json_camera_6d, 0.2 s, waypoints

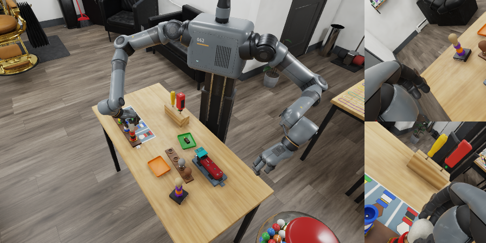R -298 16 1311, -1 72 70, 82 -39 41, 29, tips 16 24 123, 26 70 125, 6 70 124, -13 42 56. L 337 188 932, -2 72 69, 91 -28 31, 58, tips 17 -10 124, 27 -84 125, 6 -85 125, -13 -40 66. Base. Camera 1064, 1 -72 -69
{"right": {"position": [-0.298, 0.016, 1.311], "rotation": [-0.566, -0.579, 0.586, 0.824, -0.389, 0.411], "gripper": 0.029, "thumb": [0.016, 0.024, 0.123], "index": [0.026, 0.070, 0.125], "middle": [0.006, 0.070, 0.124], "ring": [-0.013, 0.042, 0.056]}, "left": {"position": [0.337, 0.188, 0.932], "rotation": [-0.423, -0.633, 0.649, 0.906, -0.282, 0.315], "gripper": 0.058, "thumb": [0.017, -0.010, 0.124], "index": [0.027, -0.084, 0.125], "middle": [0.006, -0.085, 0.125], "ring": [-0.013, -0.040, 0.066]}, "base": [0.000, 0.000, 0.000]}

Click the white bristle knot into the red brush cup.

{"right": {"position": [-0.298, 0.019, 1.314], "rotation": [-0.566, -0.579, 0.587, 0.824, -0.388, 0.412], "gripper": 0.015, "thumb": [0.023, 0.069, 0.101], "index": [0.024, 0.045, 0.116], "middle": [0.006, 0.046, 0.114], "ring": [-0.013, 0.042, 0.056]}, "left": {"position": [0.337, 0.187, 0.932], "rotation": [-0.422, -0.633, 0.649, 0.906, -0.282, 0.315], "gripper": 0.058, "thumb": [0.017, -0.010, 0.124], "index": [0.027, -0.084, 0.125], "middle": [0.006, -0.085, 0.125], "ring": [-0.013, -0.040, 0.066]}, "base": [0.000, 0.000, 0.000]}
